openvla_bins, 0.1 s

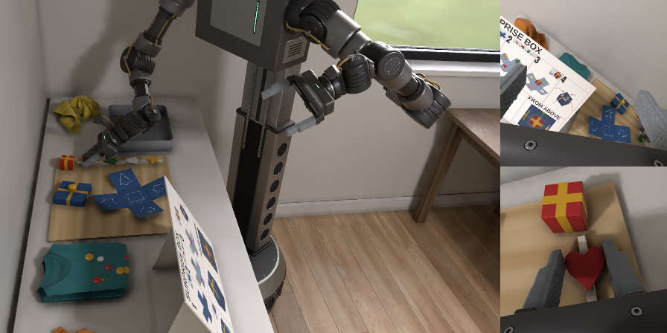R -565 -23 1698, -81 57 17, -24 -58 78, 39. L 66 -128 1156, -88 45 -12, -45 -77 45, 110. Base. Camera 1040, 14 -82 -56

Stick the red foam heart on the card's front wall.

128 125 126 128 128 128 86 128 128 128 128 128 128 255 128 128 128
